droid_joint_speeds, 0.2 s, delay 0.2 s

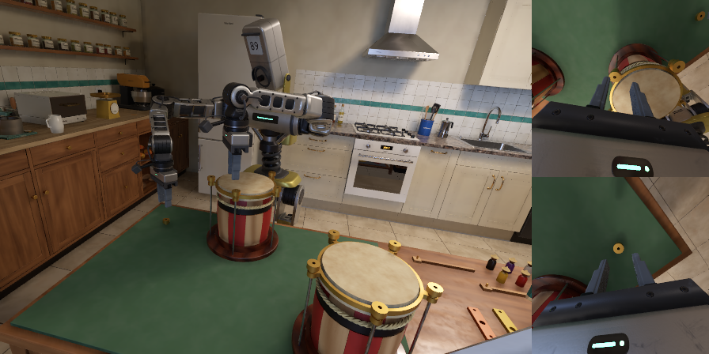R joints 94 35 -109 82 95 -74 68, 512 -193 101, 0 0 -100, -38 -93 0, 42. L joints 109 14 -101 54 108 -96 -8, 564 109 294, 0 0 -100, -74 -68 0, 36. Torso joints 474. Base. Camera 1212 463 572, -87 -34 -36, -40 91 8

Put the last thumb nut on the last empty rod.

[-0.09, -0.05, -0.11, -0.07, -0.02, 0.16, -0.05, 0.62, -0.01, 0.02, -0.04, 0.02, 0.01, 0.04, 0.55, 0.67, 0.002, 0.000, 0.000, 0.00]
